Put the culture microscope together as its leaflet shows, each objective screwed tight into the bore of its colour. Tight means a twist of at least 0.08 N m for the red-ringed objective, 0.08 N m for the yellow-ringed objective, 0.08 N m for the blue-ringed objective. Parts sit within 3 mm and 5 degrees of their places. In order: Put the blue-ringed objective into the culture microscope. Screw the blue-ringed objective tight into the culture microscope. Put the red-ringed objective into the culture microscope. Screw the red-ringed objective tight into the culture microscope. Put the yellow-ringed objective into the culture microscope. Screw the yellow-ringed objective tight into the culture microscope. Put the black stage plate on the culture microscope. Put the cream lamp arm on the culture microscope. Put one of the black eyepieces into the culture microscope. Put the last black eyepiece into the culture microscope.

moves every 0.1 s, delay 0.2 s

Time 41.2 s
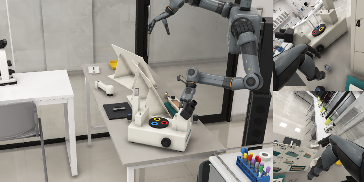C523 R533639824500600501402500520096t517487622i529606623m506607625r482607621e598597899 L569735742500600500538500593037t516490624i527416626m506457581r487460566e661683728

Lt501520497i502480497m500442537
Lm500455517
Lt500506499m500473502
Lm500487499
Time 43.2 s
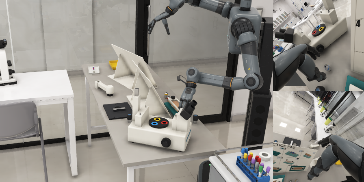C523 R533639824500600501402500520096t517487622i529606623m506607625r482607621e598597899 L569735742500600500538500593059t517489624i527413625m506414624r487460566e661683728

L500503500t500499500i500502500r500500501
L500505501t500496500i499507500m500507500
L500506501t500497500m500505500
L500505500t500497500m500505500
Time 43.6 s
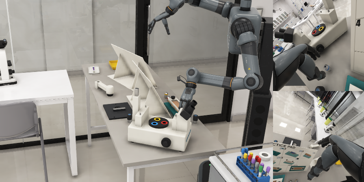C523 R533639824500600501402500520096t517487622i529606623m506607625r482607621e598597899 L569736742500600500538500593053t517486624i527417625m506417624r487460566e661683729

L500503500t500497500i500505500m500505500
L500502500t500501500i500501500m500501500
Lt500493499i500504499m500503499r500500498
Lt500499500i500502500m500502500r500500499
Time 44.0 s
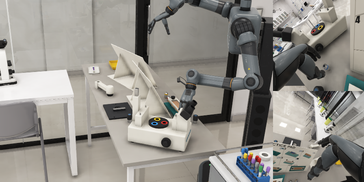C523 R533639824500600501402500520096t517487622i529606623m506607625r482607621e598597899 L569738742500600500538500593043t517482624i526423625m506423624r487460567e661683729

L500500500t500496500i500502500
Lt500491499i500506500m500505500r500500498
Lt500499500i500501500m500501500r500500501
Lt500503500
